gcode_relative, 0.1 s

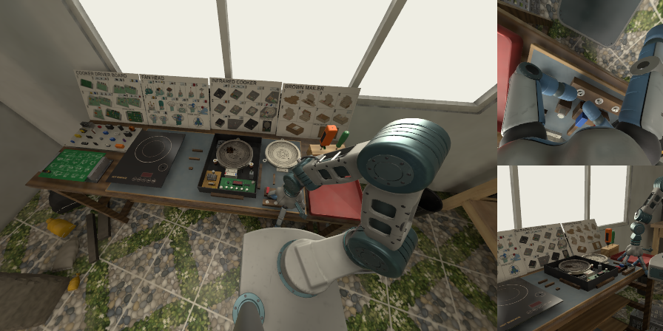R 313 18 33, 6 -2 -100, 34 94 1, 19, tips 0 -19 127, 124 0 139, 0 19 127, -124 0 138. Base. Head 3 55. Camera 12 167 761, 57 3 -82, 5 -100 0

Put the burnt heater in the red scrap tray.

G91 G1 X4.6 Y1.4 Z13.0 A0.0 B0.0 C0.0 S18.6
